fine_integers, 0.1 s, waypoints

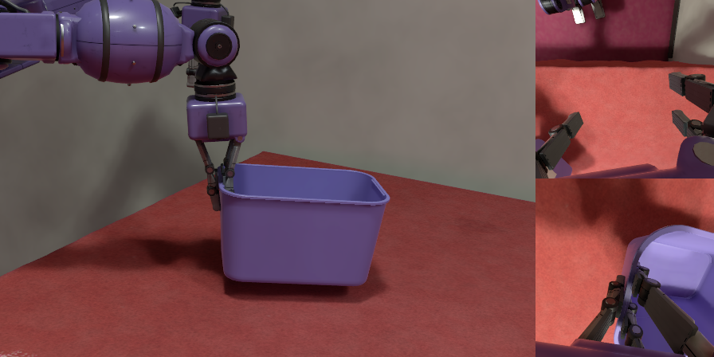R 752 -228 949, 11 3 -99, 95 30 11, 3. L 575 240 1049, 0 0 -100, 0 100 0, 128. Camera 1033 -1347 1331, -17 94 -28, 98 20 8
75239,-22770,94936,18165,24787,1373,300,57545,23999,104939,15,-31412,-1,12800

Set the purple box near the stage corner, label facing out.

74365,-18901,95041,16082,26165,1611,33,57534,24006,104956,18,-31416,2,12800
